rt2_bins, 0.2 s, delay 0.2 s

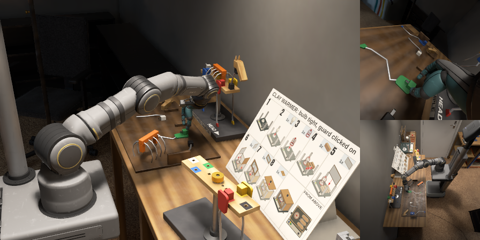R 519 359 56, -14 0 -99, 2 100 -1, 17, tips 13 19 104, 13 60 105, 5 36 62. Base. Camera 41 -961 761, 29 85 -44, 95 -33 0

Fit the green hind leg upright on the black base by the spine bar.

0 128 127 123 128 128 128 202 128 128 128 128 128 128 128 128 128 128 128 128
